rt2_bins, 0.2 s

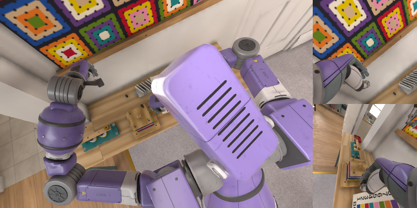R 367 120 183, -2 0 -100, 53 85 -1, 6, tips 15 35 124, 24 55 126, 6 56 125, -10 43 56. L 528 297 399, 17 0 -98, -98 9 -17, 11, tips 14 -34 124, 23 -60 125, 7 -60 125, -10 -40 66. Base. Camera 108 122 926, 37 0 -93, -40 -90 -16

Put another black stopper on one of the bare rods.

0 128 160 133 128 126 130 255 128 128 128 128 128 128 128 128 128 128 128 128 128 128 128 128 128 128 226 128 128 128 128 128 128 128 128 128 128 128 128 128 128 128
